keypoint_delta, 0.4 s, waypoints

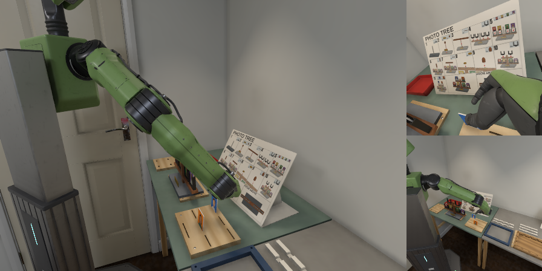R 47 433 737, -43 62 65, 88 15 45, 12, tips 15 28 125, 15 66 126, 7 44 74, -10 40 66. Base. Camera 558, -1 28 96, 100 3 0

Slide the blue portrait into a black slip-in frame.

R466541535532527497544523493t500499500i500501500m500500500r500500499 B500500500
